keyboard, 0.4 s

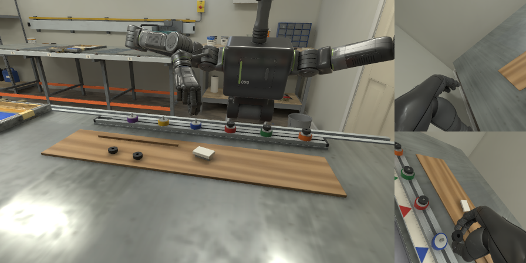R -13 254 715, 0 100 0, 32 0 -95, 19, tips 15 30 124, 24 65 125, 7 64 125, -10 42 56, -22 42 51. L 563 4 581, 0 100 0, 20 0 98, 96, tips 15 12 123, 21 -106 124, 4 -106 125, -13 -107 122, -28 -104 102. Base. Camera 337, 1 42 91, 100 -2 0

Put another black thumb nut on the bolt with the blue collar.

R> d1 f10 w5 q1 x15 thumb -1 -1 1 index 0 -1 -1
